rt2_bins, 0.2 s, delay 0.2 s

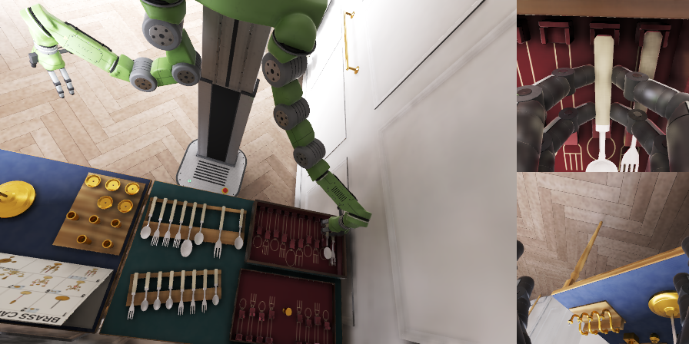R 188 -618 261, 8 -30 -95, 49 84 -23, 126, tips 18 -74 147, 18 74 147, -18 74 147, -18 -74 147. L 411 641 45, 0 -1 -100, -7 100 -1, 8, tips 18 12 146, 18 -12 146, -18 -11 146, -18 12 146. Base. Camera 767 127 1100, -46 11 -88, -20 95 22

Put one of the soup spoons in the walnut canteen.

0 128 128 128 128 128 128 0 128 128 128 128 128 128 128 128 128 128 128 128 128 128 121 128 128 128 255 128 128 128 128 128 128 128 128 128 128 128 128 128 128 128
